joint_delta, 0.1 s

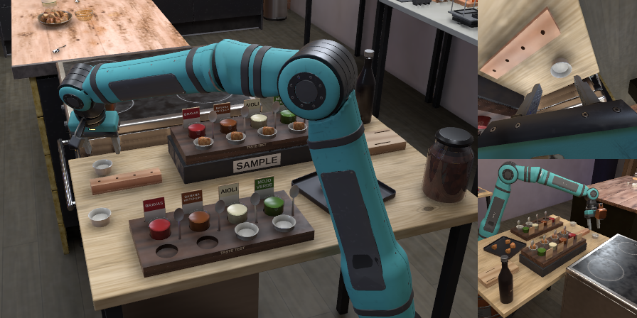R joints -40 14 92 -24 65 74, 707 428 889, 37 -18 -91, 44 90 0, 63. Camera -599 651 1587, 79 -36 -50, -42 -91 0

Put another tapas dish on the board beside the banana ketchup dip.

R505518500497482503500
